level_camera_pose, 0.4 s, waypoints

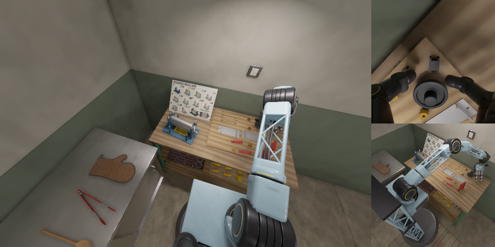R 734 859 702, 1 100 0, 44 -1 -90, 53, tips 0 -45 172, 30 125 157, 0 31 160, -30 124 157. Base. Head 17 52. Camera 1775, 1 79 62, 100 -1 0
R683715426501600500544499410053t500500500i500500500m500500500r500500500 B500500500 E500500

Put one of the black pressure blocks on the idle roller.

R684717425501600501546501411035t500513488m500496500 E499500
